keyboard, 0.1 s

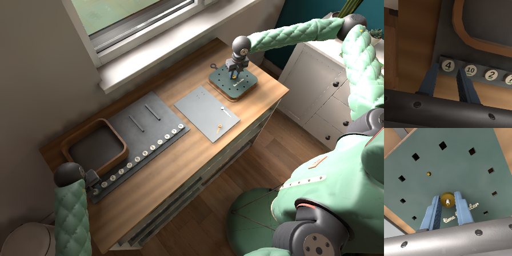R 244 925 834, 0 100 0, 94 0 33, 24. L -392 916 205, 0 100 -1, 74 1 67, 33. Base. Camera 968, 1 88 48, 100 -1 0

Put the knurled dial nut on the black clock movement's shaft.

R> e12 x24
